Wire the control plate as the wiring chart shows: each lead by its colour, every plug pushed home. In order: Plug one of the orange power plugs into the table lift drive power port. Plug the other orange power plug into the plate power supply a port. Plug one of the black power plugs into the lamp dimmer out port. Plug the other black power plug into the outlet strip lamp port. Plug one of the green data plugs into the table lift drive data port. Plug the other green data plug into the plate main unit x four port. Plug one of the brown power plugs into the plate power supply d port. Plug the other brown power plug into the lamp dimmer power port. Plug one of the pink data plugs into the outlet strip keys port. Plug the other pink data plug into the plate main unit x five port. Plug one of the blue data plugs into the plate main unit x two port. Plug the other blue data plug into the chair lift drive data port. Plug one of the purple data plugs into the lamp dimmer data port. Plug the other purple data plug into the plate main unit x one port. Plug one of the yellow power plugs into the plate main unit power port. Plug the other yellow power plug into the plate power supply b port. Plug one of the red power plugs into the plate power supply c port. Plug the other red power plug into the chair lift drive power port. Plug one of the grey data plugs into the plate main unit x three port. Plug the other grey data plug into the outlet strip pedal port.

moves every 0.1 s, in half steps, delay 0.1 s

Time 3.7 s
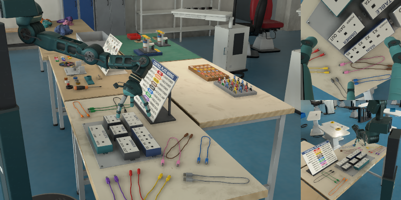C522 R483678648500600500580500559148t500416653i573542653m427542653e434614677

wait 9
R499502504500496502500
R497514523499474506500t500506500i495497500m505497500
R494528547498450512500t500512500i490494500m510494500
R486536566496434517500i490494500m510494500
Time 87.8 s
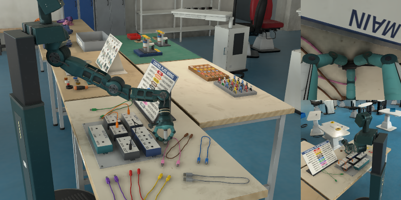C522 R523733672500600500492500600018t500483637i513508638m484509637e457664700

Rt500508495i490494492m512493492
Rt500506497
hold
hold
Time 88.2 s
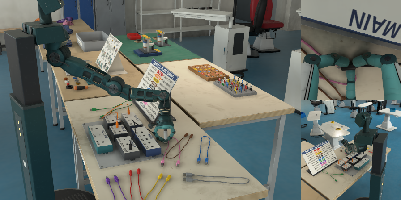C522 R523734672500600500492500600013t500487634i511507635m484509636e457664700

hold
Rm512493493
hold
hold
hold
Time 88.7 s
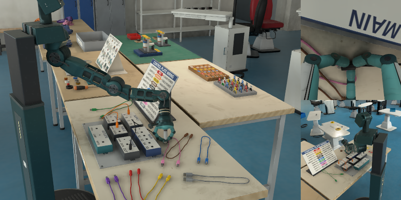C522 R523734672500600500492500600012t500488635i511507635m484509636e457664700

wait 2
R500498500
R500490500
R500478500
R500460500
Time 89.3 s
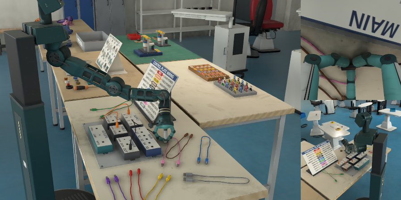C522 R523732672500600500492500600012t500488635i511507635m484509637e457665700

R500448502
R505446511500492500500
R513450527500482502500
R523468552500466502500
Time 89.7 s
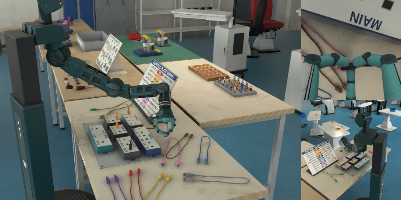C522 R524722674500600500488500599012t500488635i511507635m484509637e456666701

R528486577502452500500
R525504590502444500500
R520514582500446500500
R511528555500462498500
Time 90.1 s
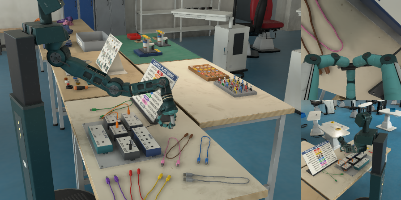C522 R529720689499600500455499589012t500488635i511507635m484509637e456668707

R506540528500480498500
R501548508500492500500
R500550502
R500542500
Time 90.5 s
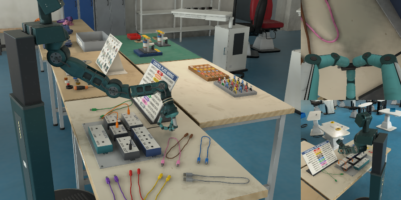C522 R530728695499600500443500582012t500488635i511507635m484509637e454671711

R500528500t500503498i493496496m509495495
R500514500t500501500i498499499m503498499
Rt500499500i501500500m499500500
Rt500498500
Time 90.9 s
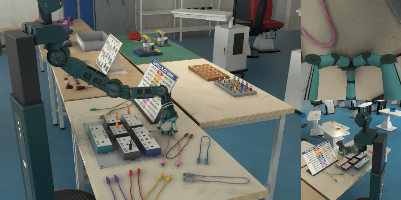C522 R530734695499600500443500582013t500487635i512507636m484509637e455671711

Rt500497500i502501499m499501499
R500502500t500497500i502501499m498501499
Rt500493501i506503500m495503500
Rt500492501i508504501m494504500
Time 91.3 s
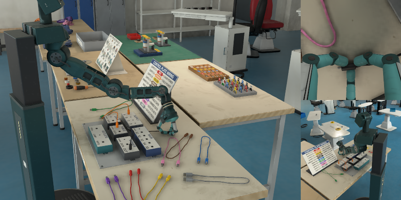C522 R530734695499600500443500582018t500484635i514508635m482510636e454671711

Rm494504500
Ri503502501m495503500
hold
Rm500500501
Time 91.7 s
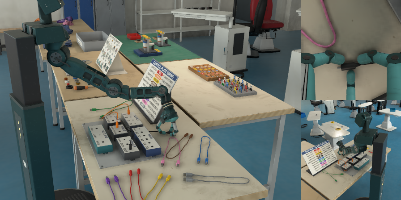C522 R530734695499600500443500582033t500477636i520512636m476514636e454671711

Rt500499501m502499501
hold
R500500500m502499500
hold
R500498500
R500486500
R500476500m501499500
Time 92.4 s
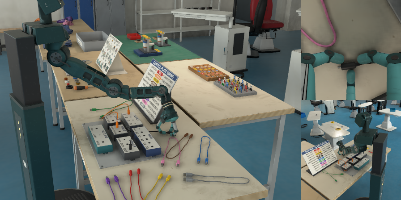C522 R530733695499600500443500582032t500476637i520512636m478513637e454671711

R500470500m502499500
R500468500
R500468500
R500470500
